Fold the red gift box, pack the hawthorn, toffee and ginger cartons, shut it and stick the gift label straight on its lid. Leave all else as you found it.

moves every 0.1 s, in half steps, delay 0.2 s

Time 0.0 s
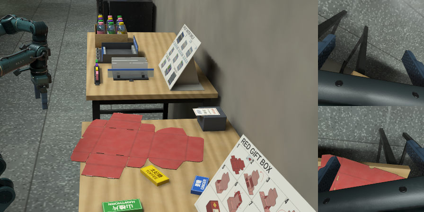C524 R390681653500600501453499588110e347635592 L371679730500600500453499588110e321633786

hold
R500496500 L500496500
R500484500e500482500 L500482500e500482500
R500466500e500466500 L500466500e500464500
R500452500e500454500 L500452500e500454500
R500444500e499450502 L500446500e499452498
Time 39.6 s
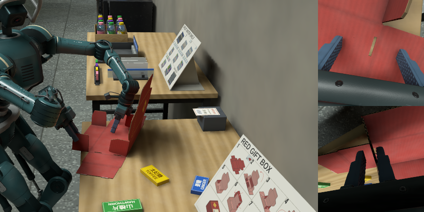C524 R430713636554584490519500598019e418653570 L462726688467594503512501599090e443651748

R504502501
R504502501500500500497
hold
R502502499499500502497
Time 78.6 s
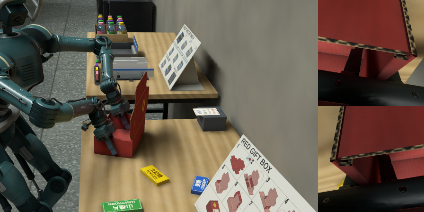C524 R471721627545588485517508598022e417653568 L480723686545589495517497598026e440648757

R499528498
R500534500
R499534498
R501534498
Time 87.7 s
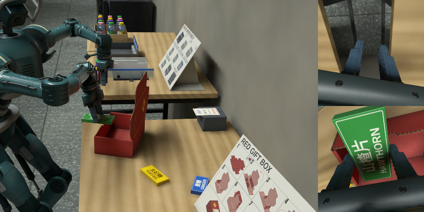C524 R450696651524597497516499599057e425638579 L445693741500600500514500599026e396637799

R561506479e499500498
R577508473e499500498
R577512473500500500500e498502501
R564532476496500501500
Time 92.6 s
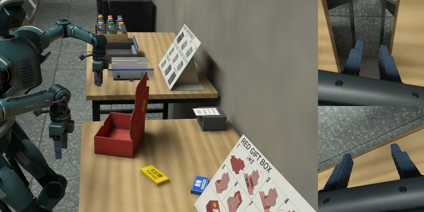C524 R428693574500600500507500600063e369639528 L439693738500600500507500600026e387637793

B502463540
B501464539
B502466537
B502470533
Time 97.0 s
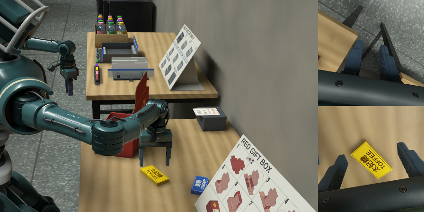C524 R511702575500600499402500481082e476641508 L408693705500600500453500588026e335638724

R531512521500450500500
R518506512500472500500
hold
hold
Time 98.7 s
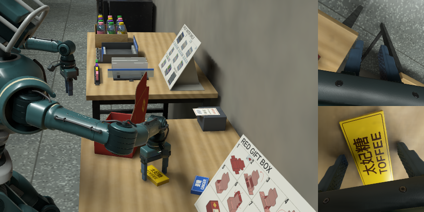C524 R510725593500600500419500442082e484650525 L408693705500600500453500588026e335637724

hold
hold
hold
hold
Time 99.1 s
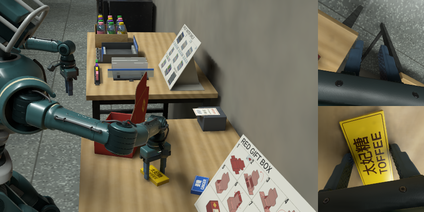C524 R510725593500600500419500442058e484650525 L408693705500600500453500588026e335637724

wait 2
R500458500500500500490
R500416500
R501382502500504500500
R499372504500510500500
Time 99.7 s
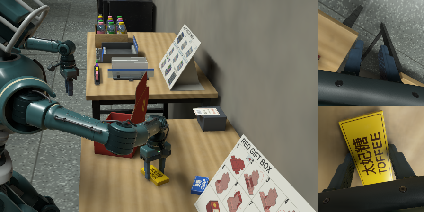C524 R510722593500600500419500442054e484649525 L408693705500600500453500588026e335637724

R496364509500520500500e502444499 Le500502500
R493364512500528500500e502440506
R490364515500536500500
R490366517500542500500
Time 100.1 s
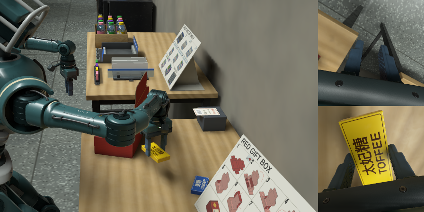C524 R510700593500600500416500446054e484640523 L408693705500600500453500588026e335637724

R488366518500546500500
R487368520500546500500
R484368525500546500500e494422537
R480374532500548500500e482398540
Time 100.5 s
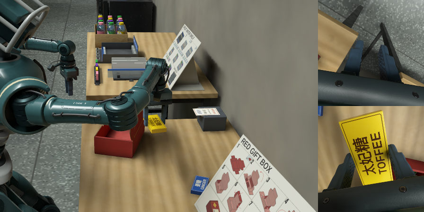C524 R508672596500600500405500470054e484629527 L408693705500600500453500588026e335637724

R463392554500552500500e479404553
R445418577500556500500e477418567
R433454595500554500500e478436579
R425480606500550500500e480454584
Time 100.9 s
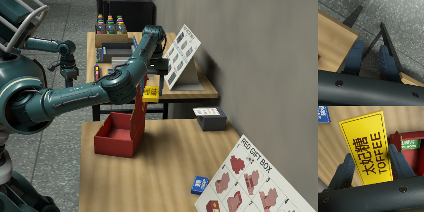C524 R502643604500600500400500510054e481611535 L408693705500600500453500588026e335637724

R422496609502546499500e481468590
R421500611502546499500e478474593
R421502611502546499500e471478597
R421502611502546499500e462482602
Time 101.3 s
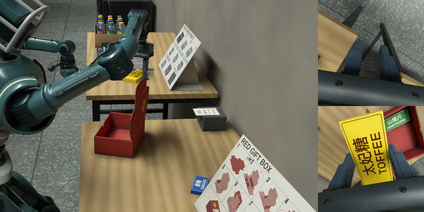C524 R487637625500600499411500545054e477600553 L408693705500600500453500588026e335637724

R422506609502546499500e453486602
R423514606502548499500
R429540596502552499500
R440572583502556499500
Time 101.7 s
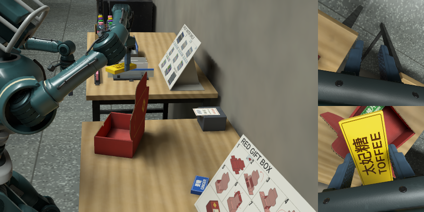C524 R471637648500600500430500572054e469596574 L408693705500600500453500588026e335638724

R460604557500554500500
R477624535502550499500
R485634521502546499500
R488634516502546499500e511548524
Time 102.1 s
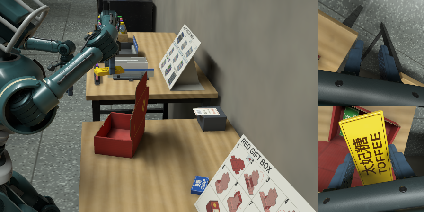C524 R458651665500600499462501593054e463601591 L408693705500600500453500588026e335637724

R488632516500546500500e504548528
R488628516500544500500e498550532
R489612513502538499500e497548528
R491588511502530499500e496540522
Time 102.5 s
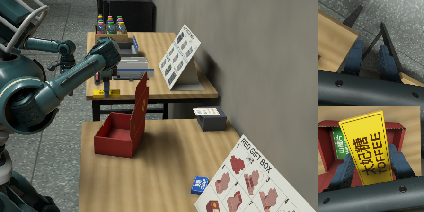C524 R456678669500600499495501600054e465611596 L408693705500600500453500588026e335637724

R495548505502516499500
hold
hold
R500498500
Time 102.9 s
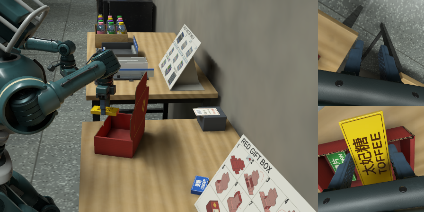C524 R454697671500600499516501599054e464619601 L408693705500600500453500588026e335637724

R504500501
R527502499
R554504500
R570504499
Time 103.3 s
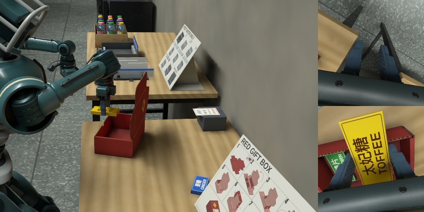C524 R454697672501600500517500599054e464619601 L408693705500600500453500588026e335637724

R570506499
R568512500500500500500
R563522501
R544542500504500501500e508528498
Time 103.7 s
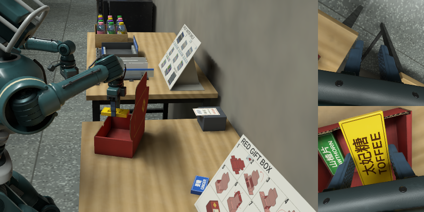C524 R467698671500600500517500599054e467623599 L408693705500600500453500588026e335637724

R521558500508498498500e508526498
R507568504508498498500e504532501
R503570510506500498500
R500564515
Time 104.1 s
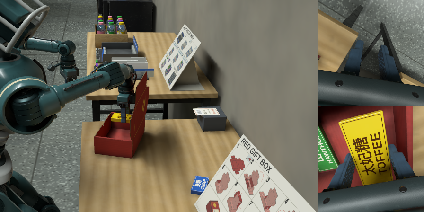C524 R476706672500600503517497599054e469629599 L408693705500600500453500588026e335638724

R500556516502500499500
R501544512e491546511
R502534506e496538501
R501518502e498518501
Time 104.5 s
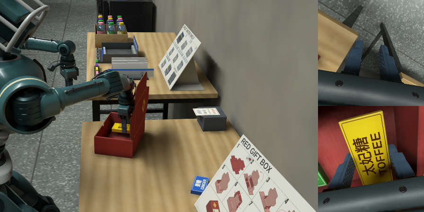C524 R477720674500600505517495598054e467639602 L408693705500600500453500588026e335637724

hold
hold
hold
R500502500499500498510
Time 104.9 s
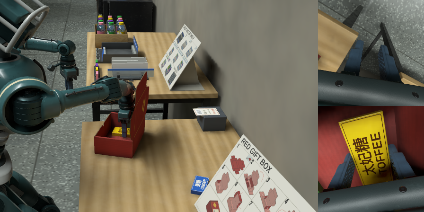C524 R477724675500600506517494598054e466644602 L408693705500600500453500588026e335638724

R500502500499500498506
hold
hold
R500492500
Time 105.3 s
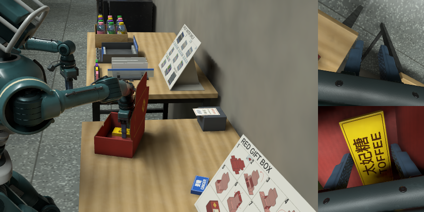C524 R477724675501600505516495598060e466644602 L408693705500600500453500588026e335638724

R496460499
R492424494498500501500
R484396486494498502500
R476388471492496502500e514420475
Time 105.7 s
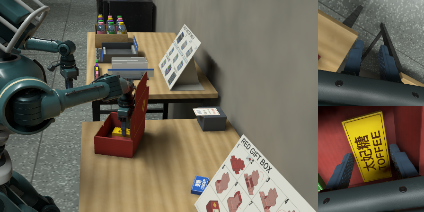C524 R476719675501600505516495599060e467642602 L408693705500600500453500588026e335638724

R474406437492488502500e529414446
R479432402494480502500
R486462380496472501500
R490482372499470502518
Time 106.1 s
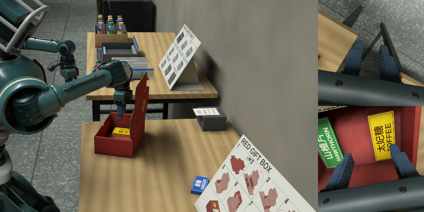C524 R472699665500600501510499599060e471626595 L408693705500600500453500588026e335637724

R491494368499468502500e539468386
R493496367499468502500e528472384
R492494365498468501500e520478383
R490496366498468501500e514488376
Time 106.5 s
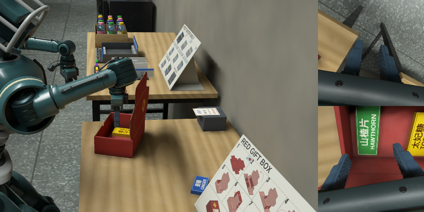C524 R469695643500600501492499600070e480616572 L408693705500600500453500588026e335637724

R490496366498468501500e504494372
R493496367499468502500e495502369
R496496366499468502500e483510362
R505498368496466501500e473520358
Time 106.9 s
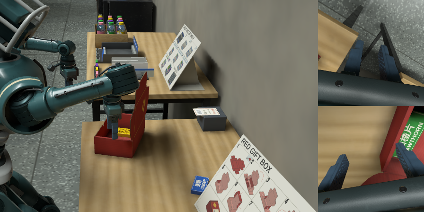C524 R467693612500600501467499594078e483612547 L408693705500600500453500588026e335637724

R533502379496462501500e464536363
R565508395498460501500e460554376
R595516422498462501500e470558413
R616520445498466501500e484540457
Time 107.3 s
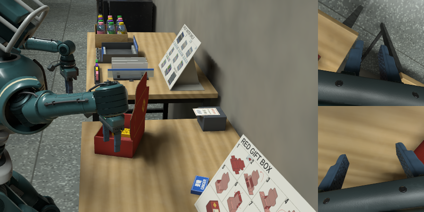C524 R470693589500600500447500585078e478616517 L408693705500600500453500588026e335637724

R626522461496468501500
R628522469498468501500
R629522471498468501500
R631522470498468499500
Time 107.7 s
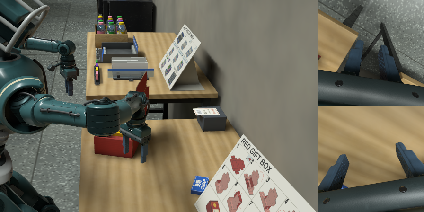C524 R495696576499600500426499567078e473625506 L408693705500600500453500588026e335637724

R631522470498468499500e523506539
R629522471499468498500e528508548
R629522471500468500500e530516556
R625522472500468500500e533526566
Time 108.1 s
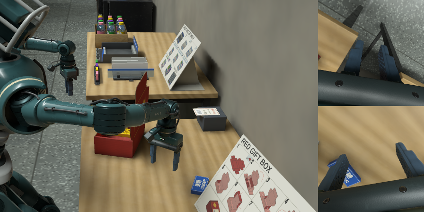C524 R521700570499600500412499548078e477627511 L408693705500600500453500588026e335637724

R608520477499472498500e528528565
R585516483499478498500e523526562
R549508489499488498500
R519504495
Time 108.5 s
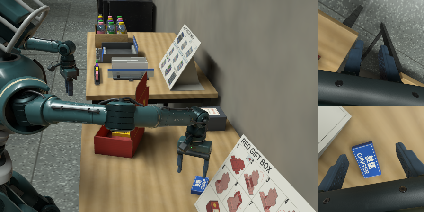C524 R545704565499600500404499529078e484632524 L408693705500600500453500588026e335637724

hold
hold
R509526525
R515550548499498498500
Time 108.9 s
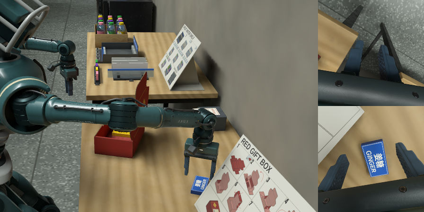C524 R549705564499600500403499526078e485634529 L408693705500600500453500588026e335637724

R517568562
R516570558
R510568545
R506562529
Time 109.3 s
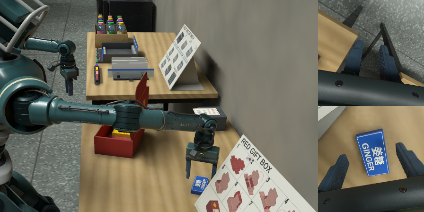C524 R552715574500600500403500525078e487639538 L408693705500600500453500588026e335637724

R504538514
hold
hold
R500500500500498500468
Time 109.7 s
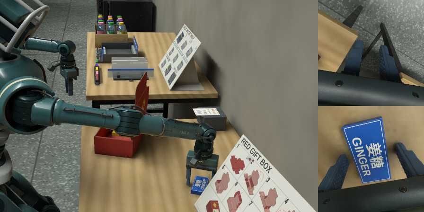C524 R553725579500600500403500525078e487649549 L408693705500600500453500588026e335637724

hold
R500500500500500500500
hold
hold
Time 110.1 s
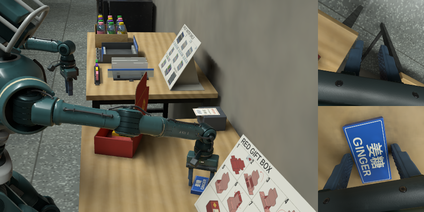C524 R553725579500600500403500524059e487649550 L408693705500600500453500588026e335637724

hold
hold
R500500500500500500492
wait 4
R500468500
R500434500e505452480
R502404499
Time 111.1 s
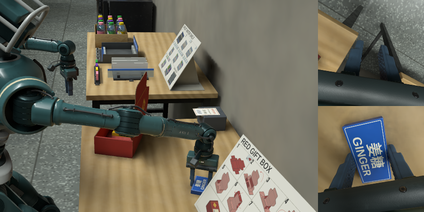C524 R553725579500600500403500525051e487649550 L408693705500600500453500588026e335637724

R500398500
R500408500
R500430500
R500462500
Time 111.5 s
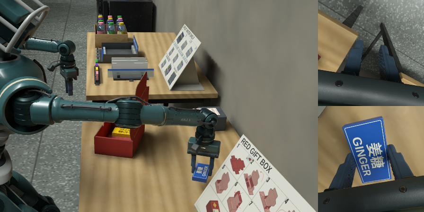C524 R553711579501600500403501525051e488638545 L408693705500600500453500588026e335638724

hold
hold
hold
hold
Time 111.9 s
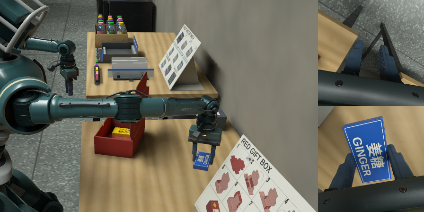C524 R553699579500600500403500525051e488634544 L408693705500600500453500588026e335638724

B499503497
B498509491
B497515484
B497521478
B496526472
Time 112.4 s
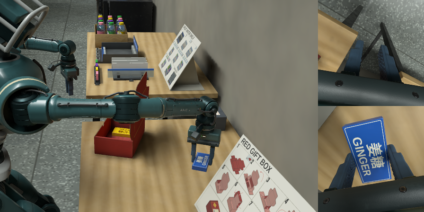C524 R551699578500600500403500526051e486634544 L409693706500600500455500589026e335638726

B495531468
B495534464
B495536462
B494537460
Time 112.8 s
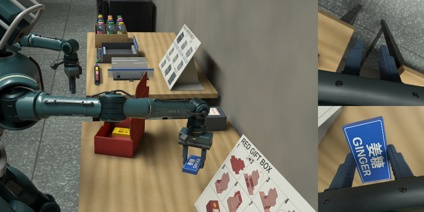C524 R543699572500600500406500534051e476634543 L411693712500600500462500593026e339638736

B494537461
B494535462
B495533464
B495530467
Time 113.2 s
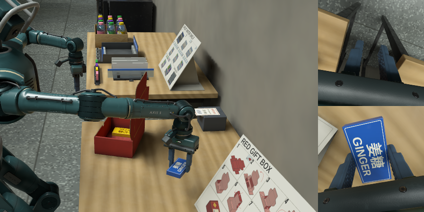C524 R530699566500600500410500545051e460634545 L415693720500600500473500596026e347638752

B496526472
B497521478
B497516484
B498510490
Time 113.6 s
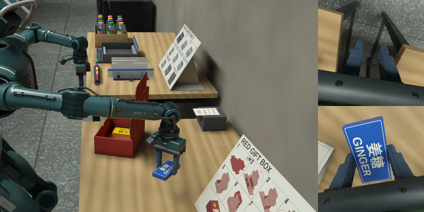C524 R520699561500600500415500552051e448634547 L419693725500600500482500598026e354638764

B499504495
B500504495
B500509489
B500517481
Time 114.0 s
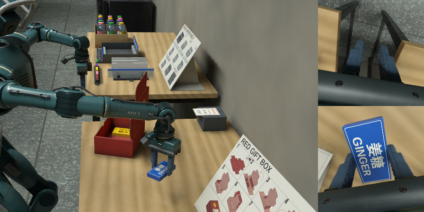C524 R516699560500600500416500555051e443634548 L420693727500600500484500599026e357638768

B499523474
B499528469
B499532464
B500535460
